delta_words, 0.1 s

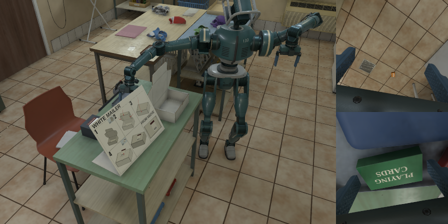R -257 1073 1502, -8 94 -32, 97 0 -24, 105. L 725 819 1555, 0 100 0, 100 0 -7, 110. Base. Camera 1964, 0 61 79, 100 0 0

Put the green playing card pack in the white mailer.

R down 6 tipaway 0 L right 0 B500500500
